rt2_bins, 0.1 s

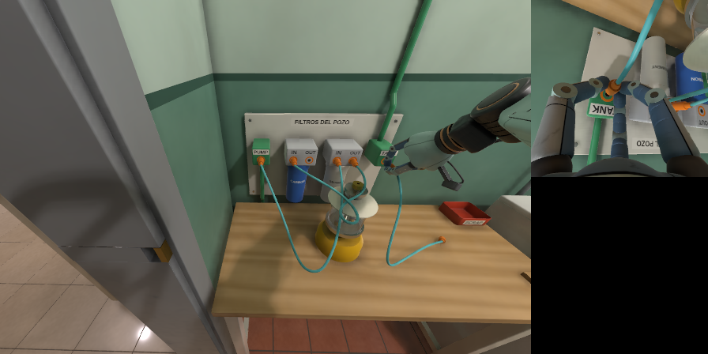R 568 -138 254, 61 14 -78, 5 97 22, 11, tips 0 -24 146, 6 4 147, -8 5 146. Base. Camera 111 213 523, 82 3 -57, 4 -100 0

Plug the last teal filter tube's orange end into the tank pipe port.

0 129 128 128 128 128 127 255 128 128 128 128 128 128 128 128 128 128 128 128
